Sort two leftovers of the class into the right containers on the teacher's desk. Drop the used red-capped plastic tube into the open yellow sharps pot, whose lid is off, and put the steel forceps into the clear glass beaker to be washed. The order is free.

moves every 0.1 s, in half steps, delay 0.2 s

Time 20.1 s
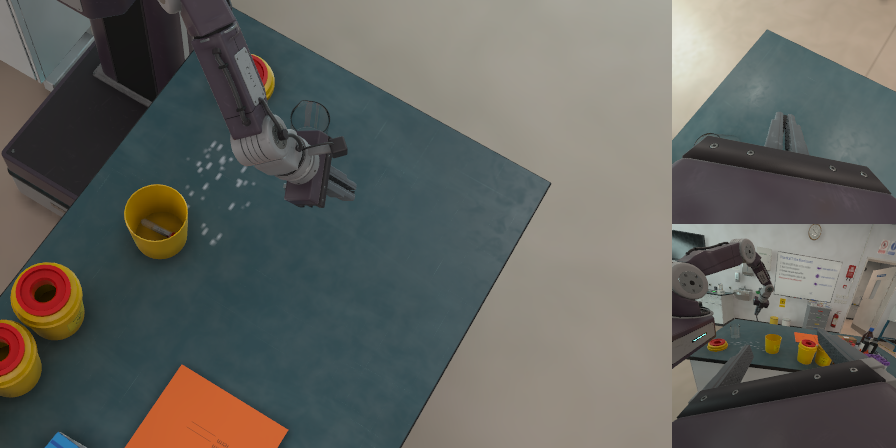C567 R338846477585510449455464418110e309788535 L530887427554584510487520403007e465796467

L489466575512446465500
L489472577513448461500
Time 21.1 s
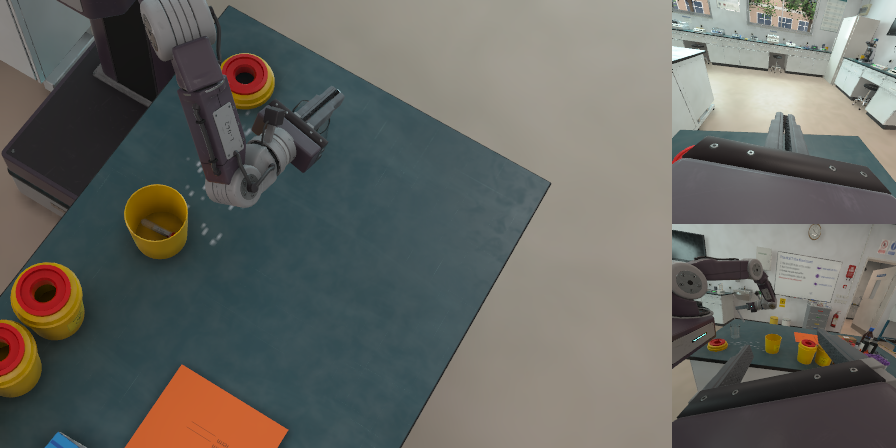C567 R338846477585510449455464418110e309788535 L523874468558525578579506439007e463812458

L489496549511492491500
L495498520
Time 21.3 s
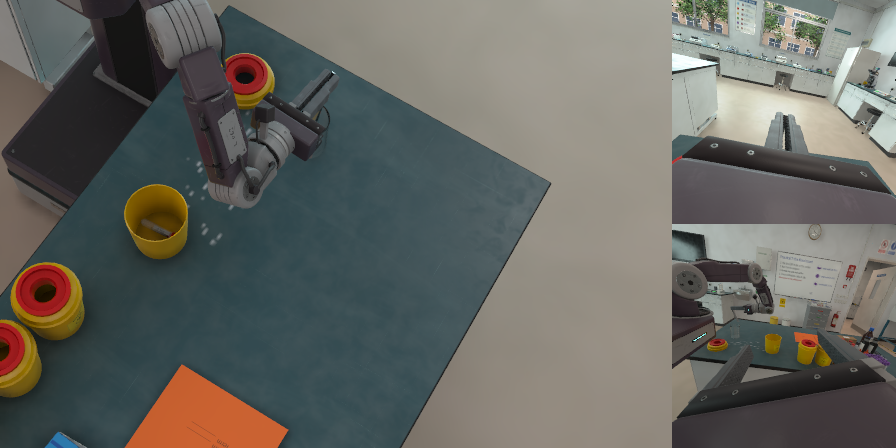C567 R338846477585510449455464418110e309788535 L522874474556515582583501444007e464816457

L498500506500498500500
hold
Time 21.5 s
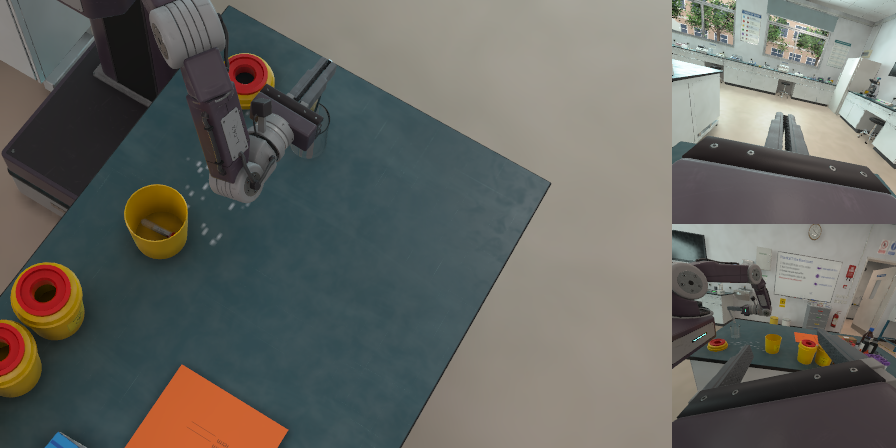C567 R338846477585510449455464418110e309788535 L520874480554509584584500446007e466817458

L500498502
L498514500
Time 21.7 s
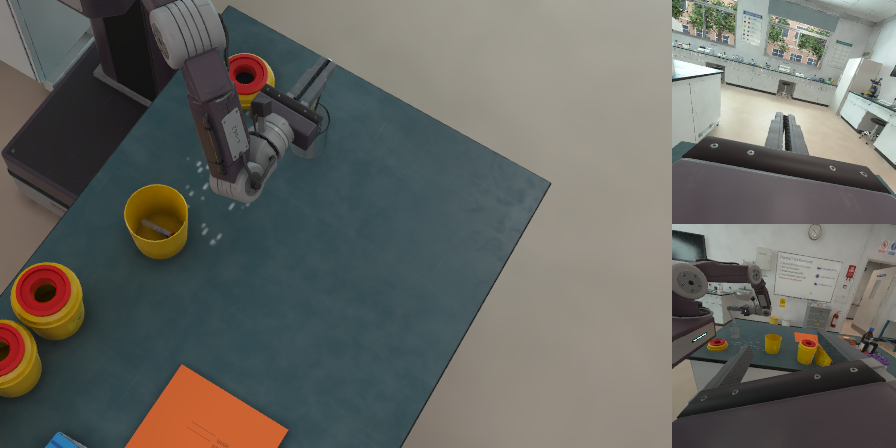C567 R338846477585510449455464418110e309788535 L520874481553509584585500447007e466818458

L494542498
L492568493
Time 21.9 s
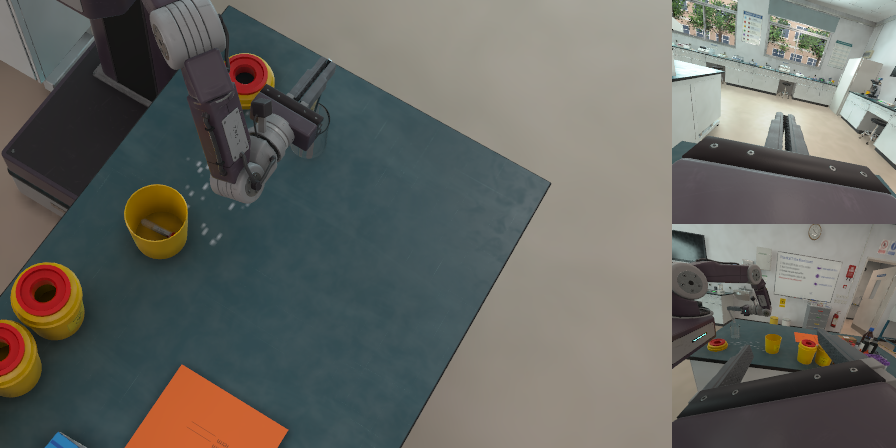C567 R338846477585510449455464418110e309788535 L520874480553508584585500447007e466818458

L493580490
L495578490
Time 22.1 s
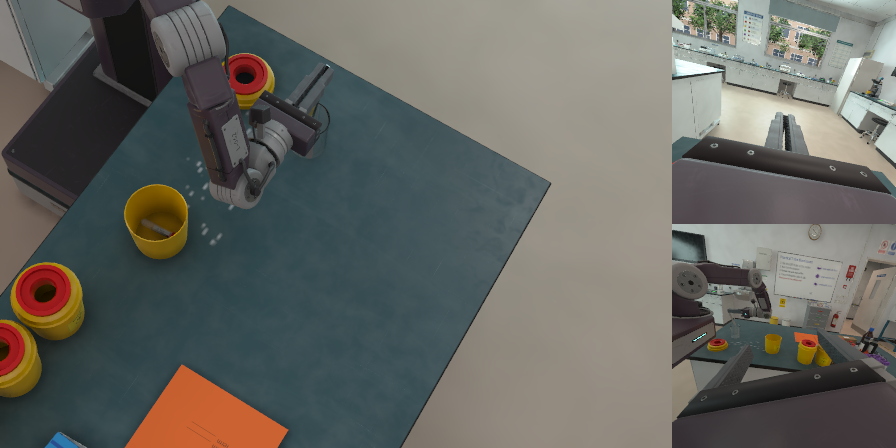C567 R338846477585510449455464418110e309788535 L519880480553508585585500447007e466822457

L494570494
L496558496
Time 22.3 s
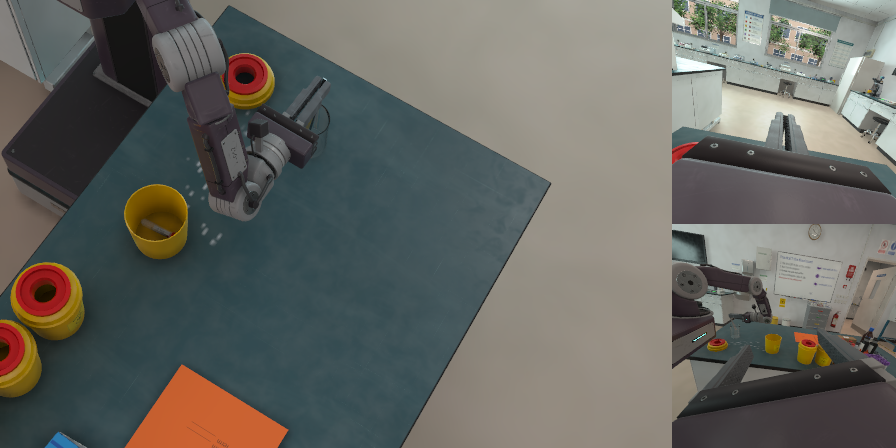C567 R338846477585510449455464418110e309788535 L519889478552508585585500447007e466831456

L496540498
L498522500
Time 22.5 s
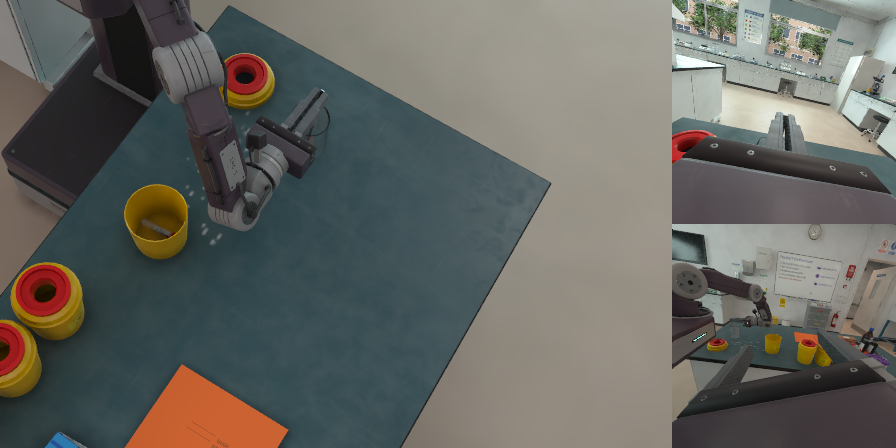C567 R338846477585510449455464418110e309788535 L518896477553508585585500447007e465839456

L498508502
hold
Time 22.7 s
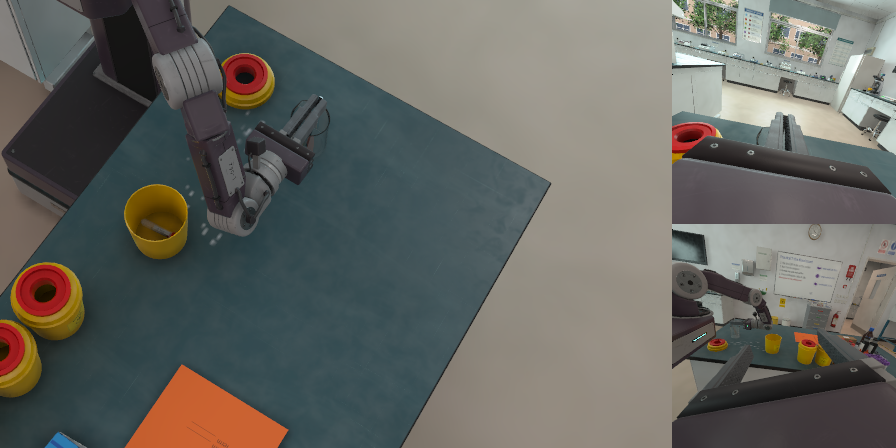C567 R338846477585510449455464418110e309788535 L518900477553508584585500447007e464845456

hold
hold
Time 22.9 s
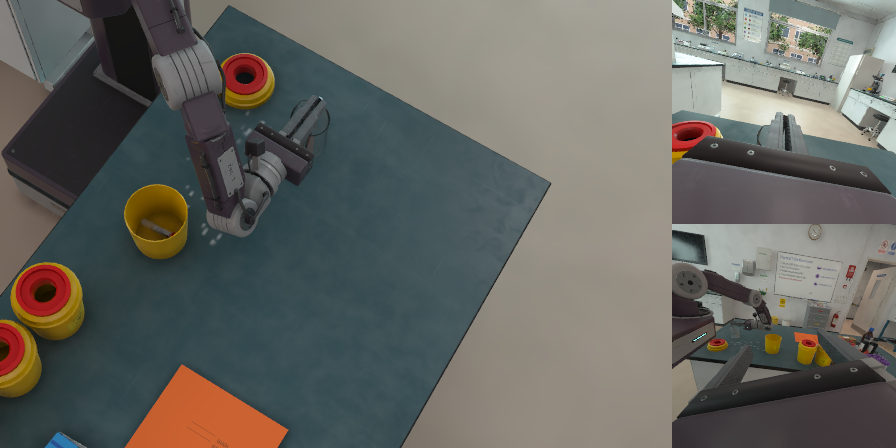C567 R338846477585510449455464418110e309788535 L518900477553508584585500447007e464846457

L500500500498500500513
hold
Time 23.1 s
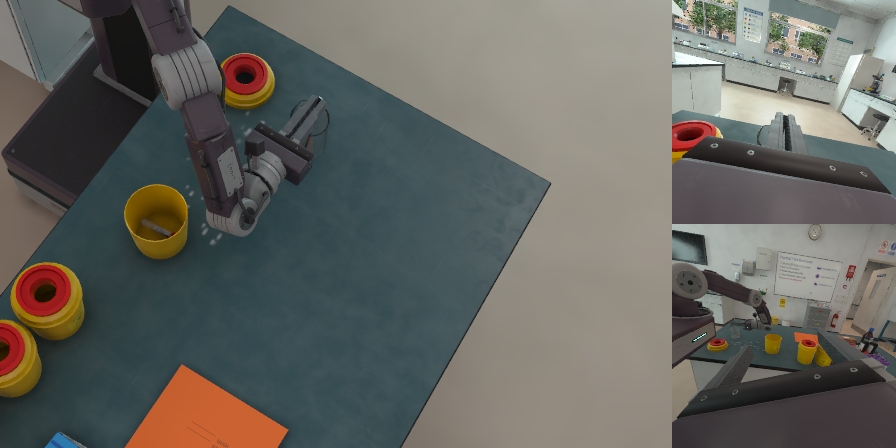C567 R338846477585510449455464418110e309788535 L518900477553508584585500447007e464846456

hold
hold
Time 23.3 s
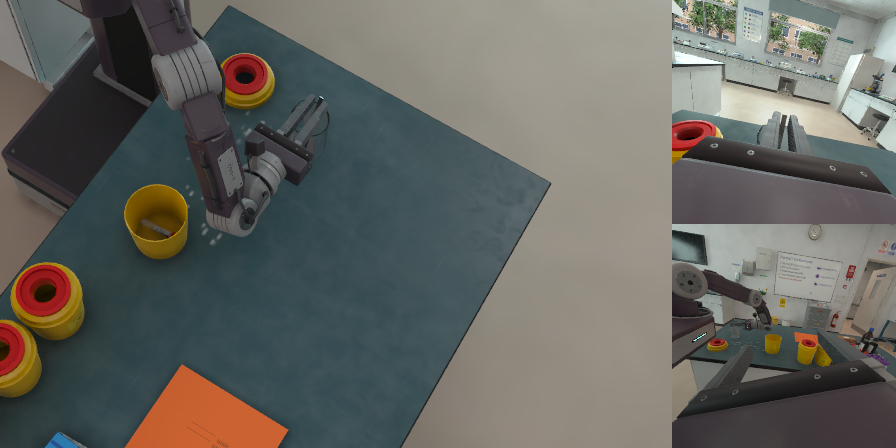C567 R338846477585510449455464418110e309788535 L518900477553508584585500447015e464846456

L498492502
L496480498
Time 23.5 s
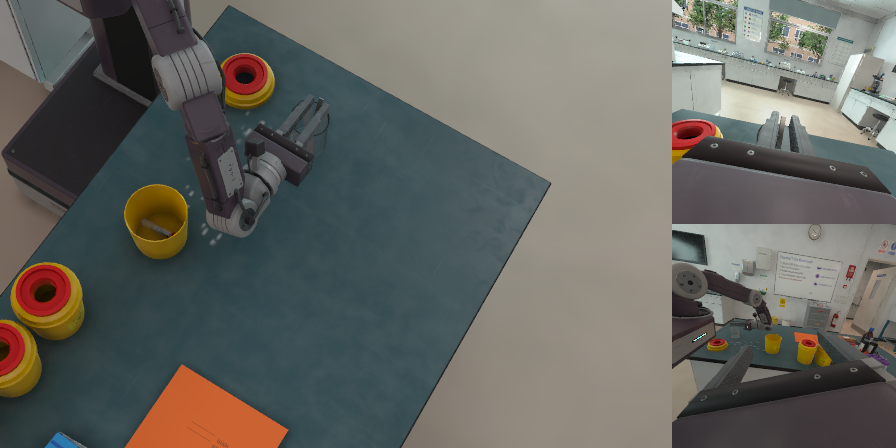C567 R338846477585510449455464418110e309788535 L518900477553509584585500447020e464846456

L490460493
L485442489
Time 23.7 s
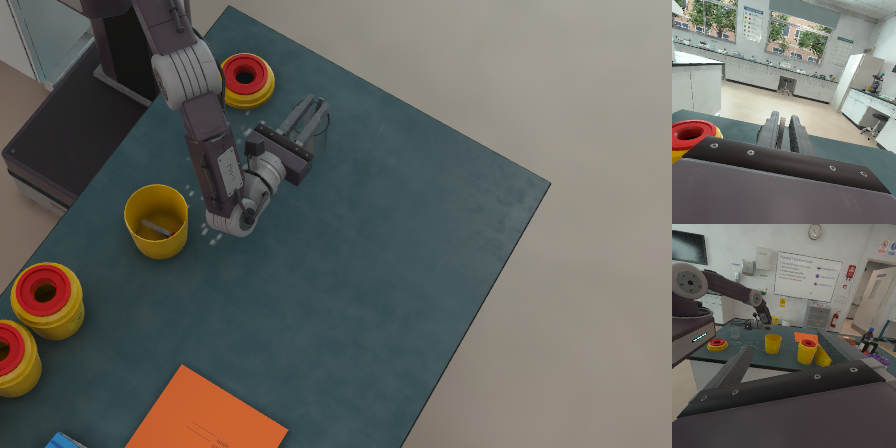C567 R338846477585510449455464418110e309788535 L518900477553509584585500447020e464845456

L470430492500500500540
L452422499500498500540
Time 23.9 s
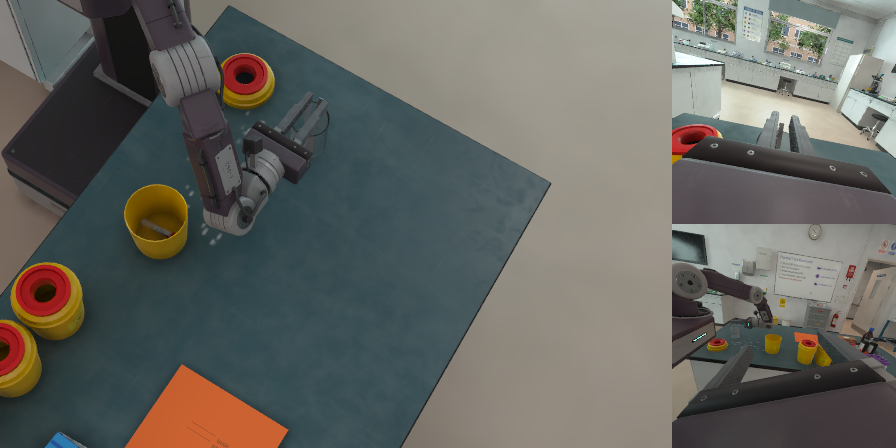C567 R338846477585510449455464418110e309788535 L517895475553509584584500446020e463841455

L444426504500498500540
L447442509502498500540
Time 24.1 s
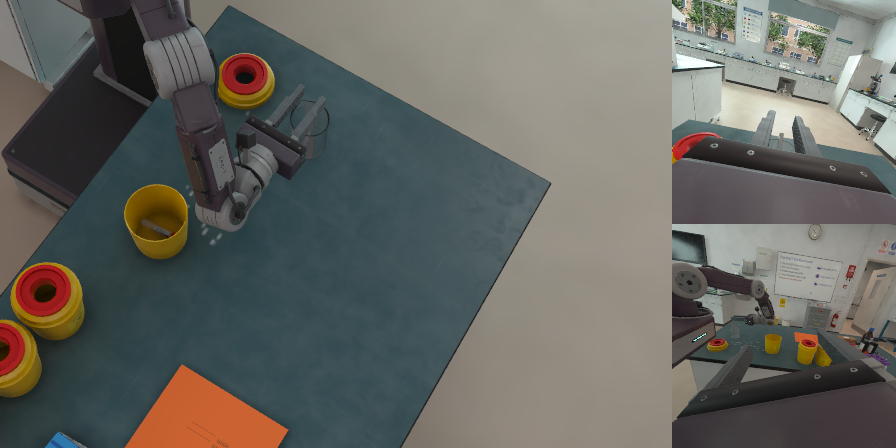C567 R338846477585510449455464418110e309788535 L514889474554509584584500446031e462834454

L463464510502498500540
L482484507500498500533
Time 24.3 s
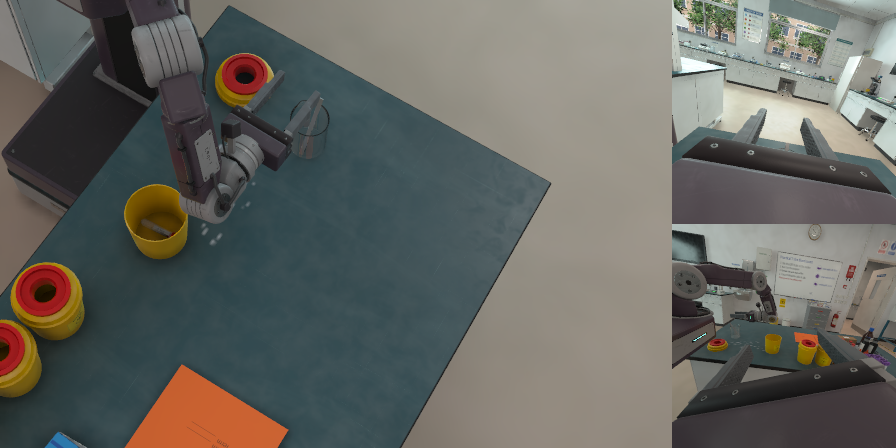C567 R338846477585510449455464418110e309788535 L507880475554509584584500446062e458824453

hold
hold
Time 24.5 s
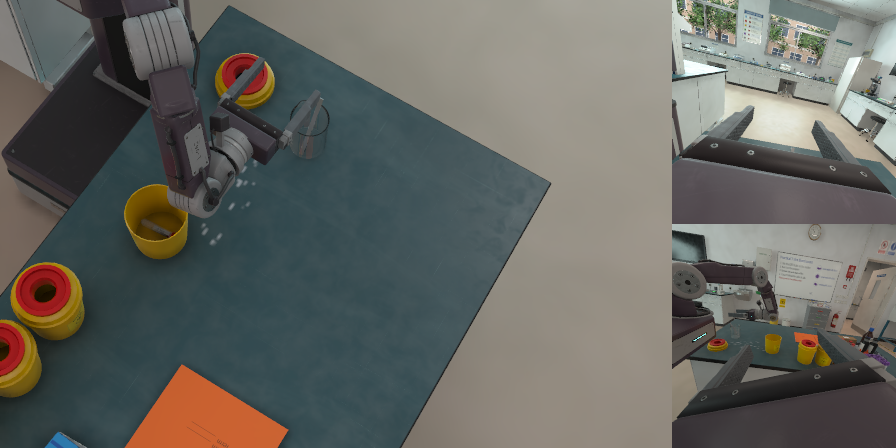C567 R338846477585510449455464418110e309788535 L504877475554509584584500446100e456820453

hold
hold
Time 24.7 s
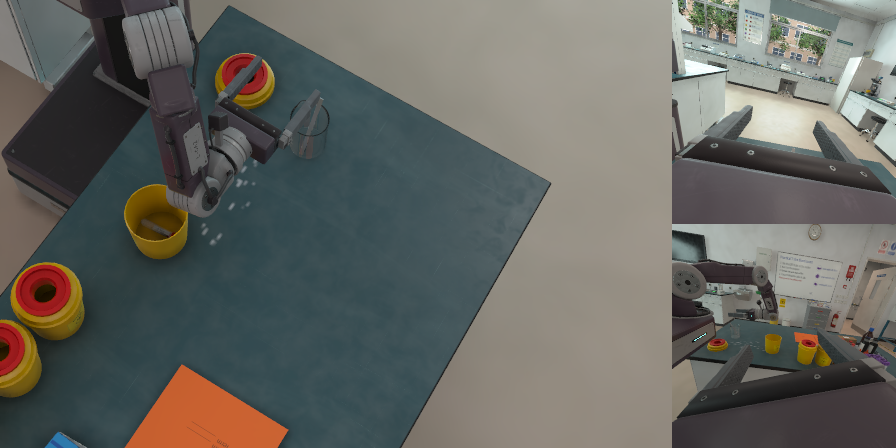C567 R338846477585510449455464418110e309788535 L504877475553509584585500447110e456819453

hold
hold
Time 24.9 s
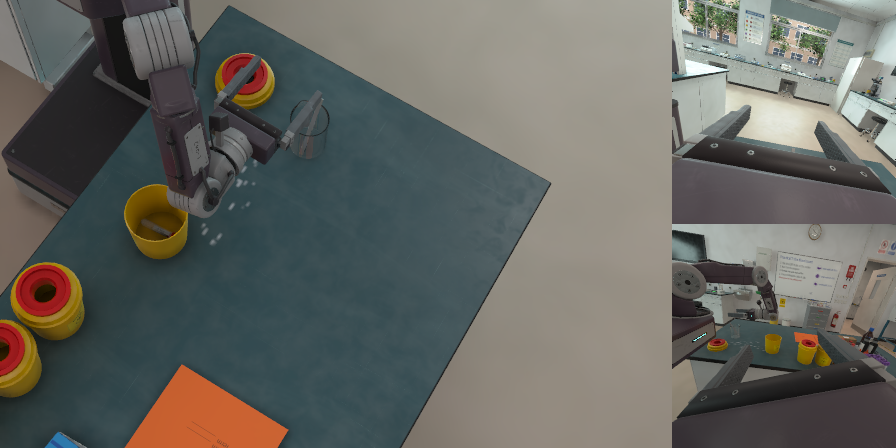C567 R338846477585510449455464418110e309788535 L504877475553509584585500447110e456819453

hold
hold
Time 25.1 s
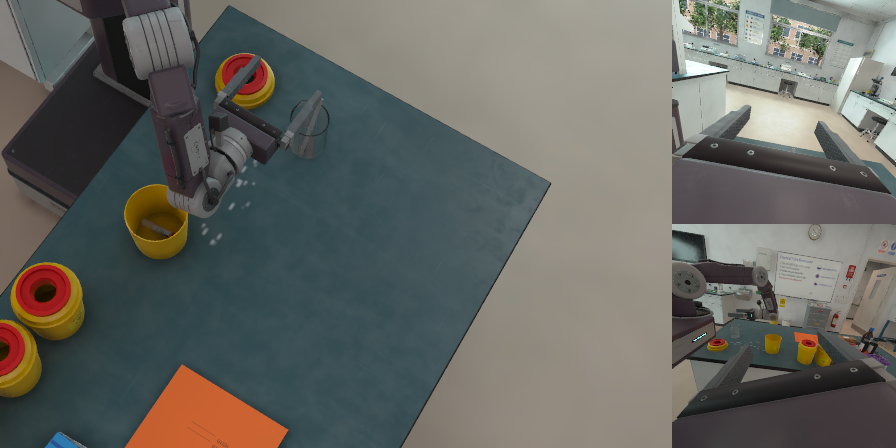C567 R338846477585510449455464418110e309788535 L504877475553509584585500447110e456819453

hold
hold
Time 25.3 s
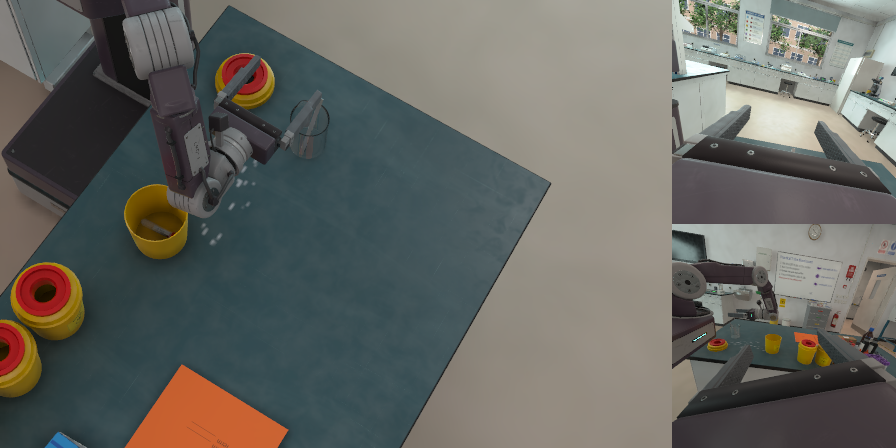C567 R338846477585510449455464418110e309788535 L504877475553509584585500447110e456819453

hold
hold
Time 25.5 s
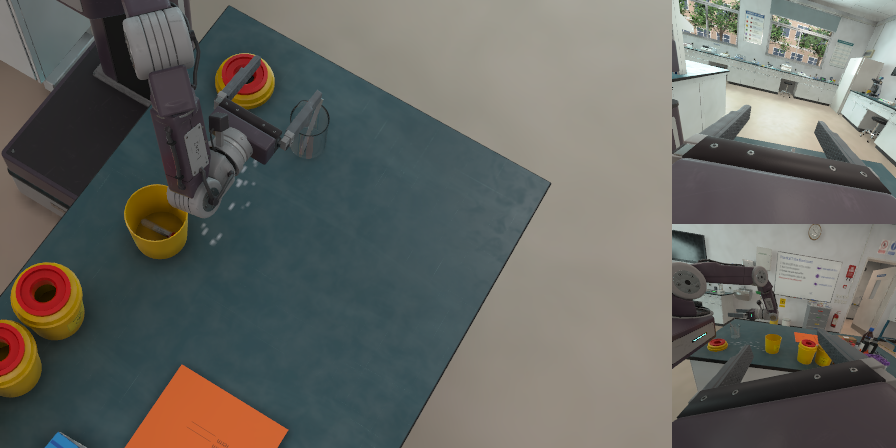C567 R338846477585510449455464418110e309788535 L504877475553509584585500447110e456819453

done
